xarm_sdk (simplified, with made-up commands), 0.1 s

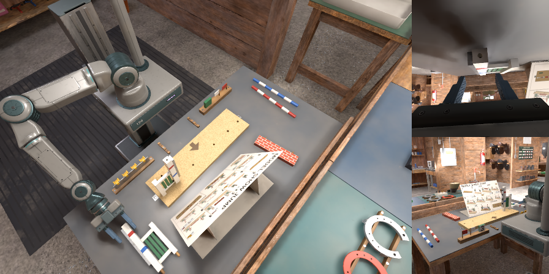R 513 -406 808, 87 1 -50, -1 100 0, 57. Base. Camera 813 -242 1686, -36 34 -87, 73 69 -3
arm.set_servo_cartesian([513.3, -405.5, 808.2, -180.0, 60.1, -179.5])
arm.set_gripper_position(440)
base.move(0.0, 0.0, 0.0)

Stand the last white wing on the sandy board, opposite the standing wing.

arm.set_servo_cartesian([523.1, -406.2, 795.6, -180.4, 60.1, -179.9])
base.move(0.1, 0.0, 0.0)
